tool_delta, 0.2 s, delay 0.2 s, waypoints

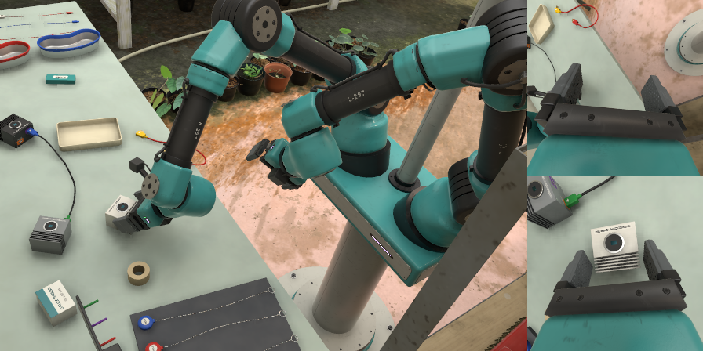R -166 909 767, -70 66 25, 34 0 94, 82. L 133 761 808, -31 77 56, 83 50 -22, 94. Camera 956, 11 70 71, 99 -15 0

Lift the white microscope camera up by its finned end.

R488501514499500501498 L500500499
